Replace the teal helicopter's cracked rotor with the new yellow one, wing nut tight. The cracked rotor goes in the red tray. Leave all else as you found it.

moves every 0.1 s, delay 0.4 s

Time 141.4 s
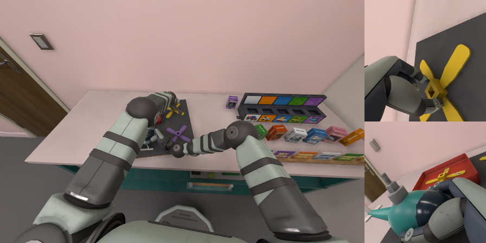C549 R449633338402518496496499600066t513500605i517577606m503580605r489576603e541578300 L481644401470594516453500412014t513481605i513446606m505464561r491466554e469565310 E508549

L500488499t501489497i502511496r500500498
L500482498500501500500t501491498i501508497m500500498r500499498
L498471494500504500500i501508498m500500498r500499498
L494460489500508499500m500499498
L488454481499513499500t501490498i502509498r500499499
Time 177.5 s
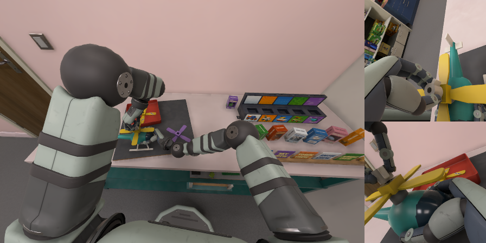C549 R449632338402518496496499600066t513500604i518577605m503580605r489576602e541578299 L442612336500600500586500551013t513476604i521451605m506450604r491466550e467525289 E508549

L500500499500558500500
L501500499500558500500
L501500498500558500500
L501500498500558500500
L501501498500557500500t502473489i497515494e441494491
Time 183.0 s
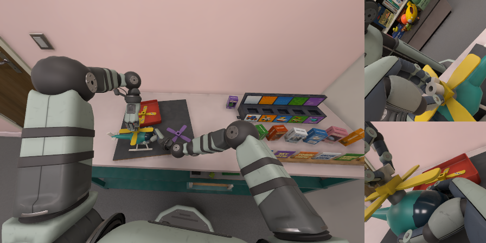C549 R449633338402518497497499600071t514497604i518579605m504582605r490577602e541578300 L442612336500600500496500600017t516479605i519446605m505453604r491464547e439535302 E508549

Rr500506500 L502493498500488500500t497510500i501489500m500486501r500501505
R503499499 L501488499500484500500t498510500i501489500m500487500r500501504
R505498499 L500484498501478500500t499506500r500501503
R509497499t500501500 L500481498503473500500t499503500i500497500m500496500
R514497499 L501479497503469500500r500500501
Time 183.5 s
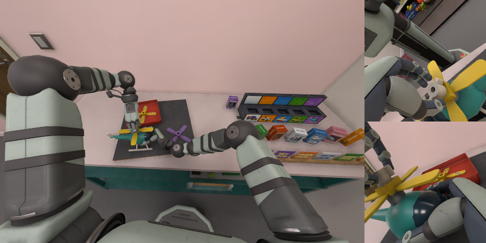C549 R449633338402518496496499600081t513489603i518589604m504589605r490589602e541578300 L442611336500600500473500596042t514488604i519433605m505436605r491465552e432534300 E508549

R523495499 L501479496504467499500r500500501
R531493500 L501481495505467498500
R538490500 L501483494507468498500e488478466
R540488498500500501500 L502484493507469498500
R540485496 L501486492508471497500
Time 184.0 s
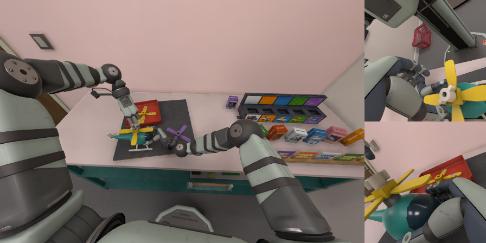C549 R454632338402518496496499600081t513490603i518590604m504589605r490591602e544577300 L442603335500600503436497577055t513495604i520427605m505427605r491466555e424529293 E508549

R538481494 L500489492508475496500
R533479492 L500492493506481497500
R527479491 L501495494504486498500
R519483493 L501497497502492499500
R513487494
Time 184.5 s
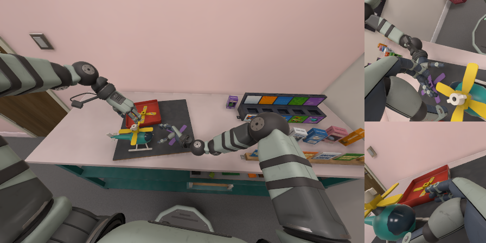C549 R473626338402517497497500600081t513490603i518590604m504589605r490591602e556570300 L442595333500599516405495531055t513495604i520427605m505427605r491466555e418517275 E508549

R507493496
R503497498
hold
hold
hold
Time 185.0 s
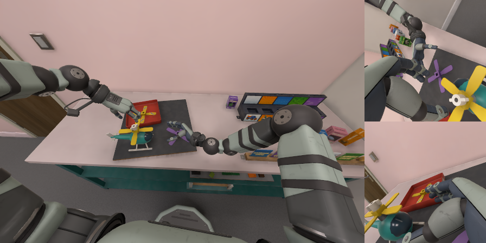C549 R483617334402517496496500600081t513490603i518590604m504589605r490591602e567559296 L442593332499598521401497513055t513495604i520427605m505427605r491466555e418513266 E508549

hold
hold
hold
hold
hold
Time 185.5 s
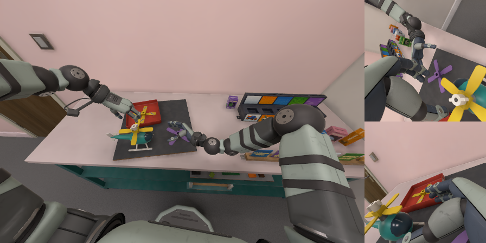C549 R484617334402517496496500600081t513490603i518590604m504589605r490591602e567559296 L442593332499598521401497514055t513495604i520427605m505427605r491466555e418513266 E508549

hold
hold
hold
hold
hold
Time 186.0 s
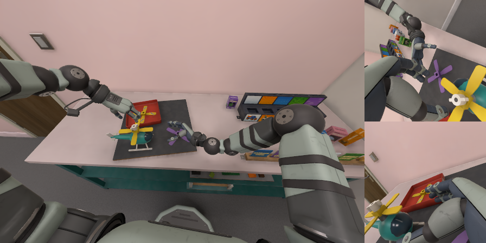C549 R483617334402517496496500600081t513490603i518590604m504589605r490591602e567559296 L442593332499598521401497514055t513495604i520427605m505427605r491466555e418513266 E508549

done
